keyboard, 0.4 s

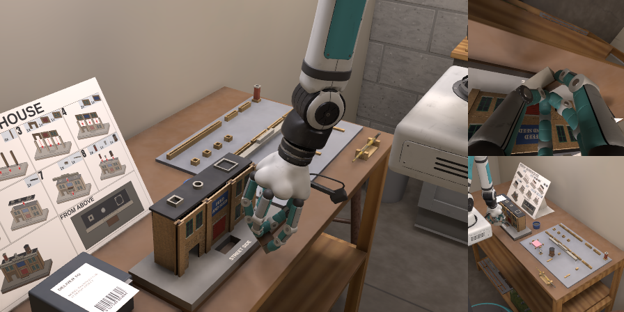R 73 596 794, -31 95 -6, -87 -31 -38, 0, tips 0 -3 143, 33 -12 153, 6 6 145, -6 6 145, -33 -11 154. Base. Camera 690, 2 49 87, 100 -4 0

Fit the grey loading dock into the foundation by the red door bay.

> a17 s8 k5 e17 j7
